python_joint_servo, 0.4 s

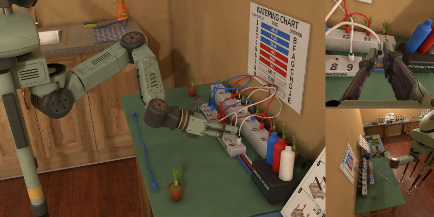R joints -19 107 101 128 -26 -79 61, 715 -343 123, 87 -34 -35, -29 -94 20, 13. Torso joints 602. Base. Camera 133 -1215 720, 34 83 -44, 91 -41 -6
arm.servo_j([-0.327, 1.875, 1.761, 2.236, -0.447, -1.380, 1.071])
arm.gripper.move(0.013)
torso.move(0.602)
base.move(0.000, 0.000, 0.000)

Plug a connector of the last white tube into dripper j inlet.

arm.servo_j([-0.225, 1.871, 1.961, 2.203, -0.090, -1.459, 1.053])
arm.gripper.move(0.000)
